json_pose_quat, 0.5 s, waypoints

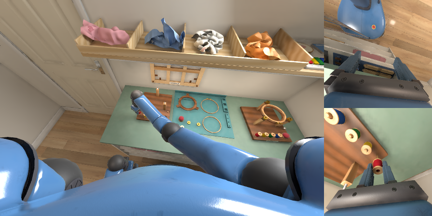R 555 187 923, 11 14 -98, -78 62 0, 28. L 161 212 877, 0 0 -100, 0 100 0, 94. Base. Camera 100 0 1665, 55 0 -84, 0 -100 0
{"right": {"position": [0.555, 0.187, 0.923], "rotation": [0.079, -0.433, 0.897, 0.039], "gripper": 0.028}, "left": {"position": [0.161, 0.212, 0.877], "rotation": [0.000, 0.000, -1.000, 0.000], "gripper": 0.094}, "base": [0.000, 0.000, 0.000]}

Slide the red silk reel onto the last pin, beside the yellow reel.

{"right": {"position": [0.556, 0.186, 0.910], "gripper": 0.020}}
